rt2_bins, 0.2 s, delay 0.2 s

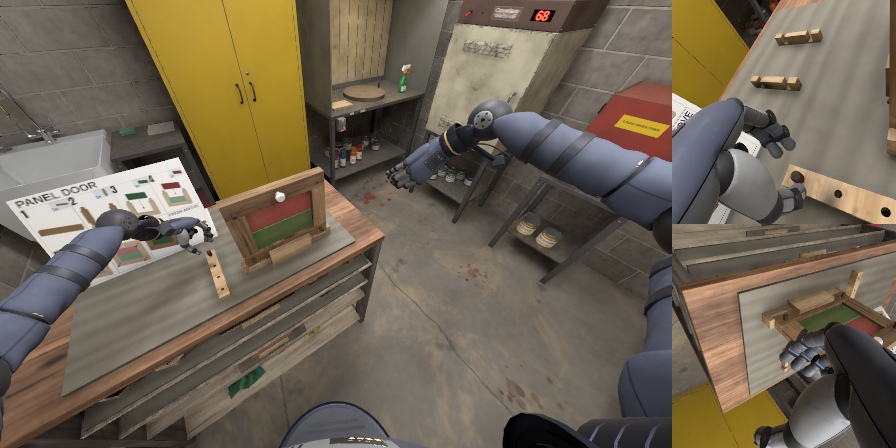R 656 -249 326, 84 17 -51, -49 63 -60, 69, tips 15 5 125, 21 89 125, 4 88 125, -13 89 122, -27 91 109. L 612 373 115, -3 -17 -99, -95 31 -2, 34, tips 15 -22 124, 24 -71 125, 6 -71 125, -10 -41 66, -21 -39 60. Base. Head -5 46. Camera 131 -7 671, 69 -6 -72, -9 -100 0

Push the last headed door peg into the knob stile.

0 128 128 128 128 128 128 74 128 128 128 128 128 128 128 128 128 128 128 128 128 128 128 128 128 127 128 129 128 163 128 128 128 128 128 128 128 128 128 128 128 128 128 128 128 128 128 128 128 128
